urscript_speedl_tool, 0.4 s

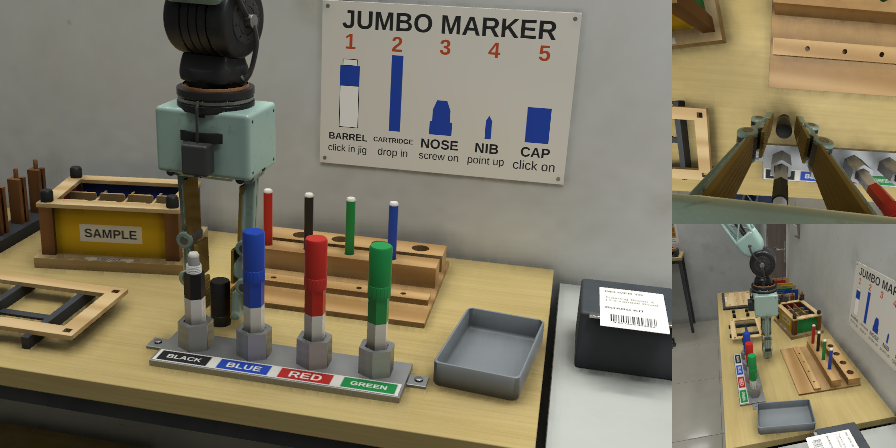R -133 468 1061, 0 100 0, 95 0 -32, 40. Camera 508, 1 33 94, 100 -2 0

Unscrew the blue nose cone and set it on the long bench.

speedl(in_tool([0.002, 0.000, -0.167, -0.01, -0.01, 1.48]), a=5)
rq_move(197)
